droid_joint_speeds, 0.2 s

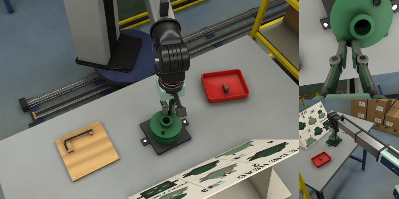R joints 66 92 191 190 0 -92 -8, 386 -770 75, 0 0 -100, -85 -52 0, 9. Torso joints 650. Base. Camera 460 -1328 944, -13 55 -83, 97 24 1

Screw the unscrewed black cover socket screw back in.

[-0.02, 0.00, 0.004, 0.004, 0.00, 0.00, 2.24, 1.00, 0.000, 0.000, 0.000, 0.00]
